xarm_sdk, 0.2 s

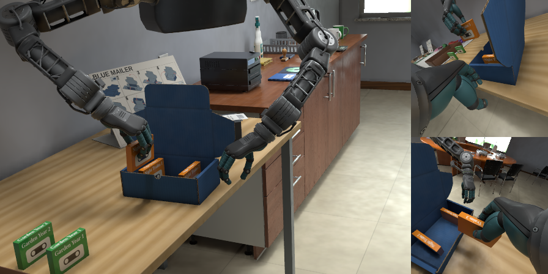R 327 -361 179, -25 25 -94, 74 68 -1, 12, tips 16 33 124, 21 61 125, 4 59 125, -12 57 122. L 393 -116 59, -19 -13 -97, 10 98 -15, 40, tips 15 -19 124, 21 -74 125, 4 -74 125, -13 -75 122. Base. Camera 1626 -815 644, -85 43 -31, 47 88 -7
right.set_servo_cartesian([326.6, -360.9, 178.9, -179.2, -20.4, 132.3])
right.set_gripper_position(106)
right.move_thumb(16.2, 33.0, 124.2)
right.move_index(20.9, 60.6, 125.5)
right.move_middle(4.5, 59.2, 125.0)
right.move_ring(-12.4, 57.1, 122.0)
left.set_servo_cartesian([392.9, -116.4, 58.8, -171.2, -9.8, 172.6])
left.set_gripper_position(357)
left.move_thumb(14.8, -18.9, 124.1)
left.move_index(21.1, -74.5, 125.0)
left.move_middle(4.4, -74.1, 124.9)
left.move_ring(-12.6, -74.8, 121.7)
base.move(0.0, 0.0, 0.0)

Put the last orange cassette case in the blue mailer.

right.set_servo_cartesian([302.8, -301.3, 173.9, -179.2, -20.4, 130.8])
right.set_gripper_position(1)
right.move_thumb(15.3, 49.2, 119.0)
right.move_index(20.4, 51.0, 122.4)
right.move_middle(3.9, 55.3, 123.3)
right.move_ring(-12.0, 54.4, 121.1)
left.set_servo_cartesian([392.8, -116.1, 58.6, -171.2, -9.8, 172.6])
left.set_gripper_position(361)
left.move_thumb(14.8, -19.3, 123.7)
left.move_index(21.4, -74.8, 124.9)
left.move_middle(4.8, -74.2, 124.9)
left.move_ring(-12.6, -75.1, 121.9)
